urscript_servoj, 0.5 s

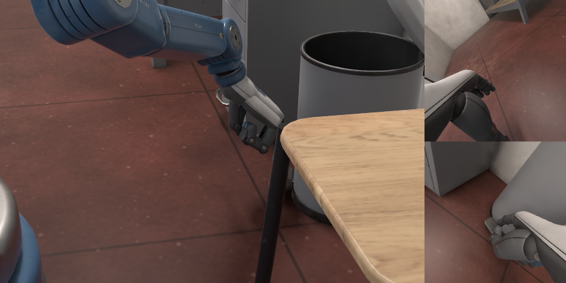R joints -15 18 31 72 4 -56 60, 316 -719 112, 0 25 -97, 5 -97 -25, 0, tips 46 110 134, 42 161 171, 7 57 90, -14 54 83, -31 53 78. L joints 16 17 -83 94 -20 -76 88, 409 -78 203, 0 0 -100, -100 0 0, 136, tips 21 15 175, 30 -148 177, 6 -149 178, -18 -150 173, -40 -147 146. Torso joints 100. Camera -974 -396 815, 88 -18 -45, -20 -98 0
servoj([-0.2691, 0.3114, 0.5381, 1.2579, 0.0730, -0.9702, 1.0526]) # right
rq_move(255) # right
set_thumb([0.046, 0.110, 0.134]) # right
set_index([0.042, 0.161, 0.171]) # right
set_middle([0.007, 0.057, 0.090]) # right
set_ring([-0.014, 0.054, 0.083]) # right
set_little([-0.031, 0.053, 0.078]) # right
servoj([0.2721, 0.2904, -1.4447, 1.6404, -0.3460, -1.3212, 1.5318]) # left
rq_move(0) # left
set_thumb([0.021, 0.015, 0.175]) # left
set_index([0.030, -0.148, 0.177]) # left
set_middle([0.006, -0.149, 0.178]) # left
set_ring([-0.018, -0.150, 0.173]) # left
set_little([-0.040, -0.147, 0.146]) # left
set_torso([0.100])

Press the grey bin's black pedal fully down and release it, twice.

servoj([-0.3677, 0.2120, 0.5133, 1.6337, 0.0175, -1.2168, 1.1196]) # right
set_thumb([0.046, 0.111, 0.134]) # right
set_index([0.041, 0.156, 0.172]) # right
servoj([0.2721, 0.2886, -1.4449, 1.6368, -0.3465, -1.3198, 1.5324]) # left
